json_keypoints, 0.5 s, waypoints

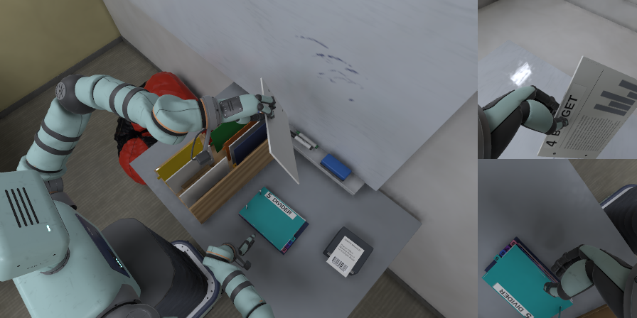R 425 -209 826, 94 6 -34, -34 -2 -94, 21, tips 13 23 104, 18 57 105, 3 56 105. L 569 -137 1371, 64 -16 -75, -62 45 -64, 0, tips 13 -33 104, 20 -44 105, 4 -45 105. Base. Camera 308 -381 1872, 26 37 -89, 73 -68 -8
{"right": {"points": [312.9, -215.5, 867.1, 432.5, -208.3, 845.1, 418.3, -209.1, 806.3], "thumb": [12.7, 22.6, 104.2], "index": [17.7, 56.7, 105.3], "middle": [3.5, 56.3, 104.8]}, "left": {"points": [492.1, -117.1, 1460.4, 563.1, -132.1, 1364.3, 575.6, -141.1, 1377.0], "thumb": [13.4, -32.7, 104.1], "index": [19.7, -43.5, 105.0], "middle": [4.0, -45.2, 104.6]}, "base": [0.0, 0.0, 0.000]}

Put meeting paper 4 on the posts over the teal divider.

{"right": {"points": [312.8, -215.1, 866.8, 432.4, -208.0, 844.9, 418.1, -208.8, 805.9], "thumb": [12.5, 22.4, 104.2], "index": [18.3, 56.5, 105.2], "middle": [3.5, 56.3, 104.9]}, "left": {"points": [487.2, -118.6, 1462.8, 557.9, -130.3, 1366.0, 570.9, -138.8, 1378.6], "thumb": [15.7, -49.9, 97.1], "index": [17.1, -32.9, 100.1], "middle": [4.1, -38.2, 100.8]}, "base": [0.0, 0.0, -0.001]}
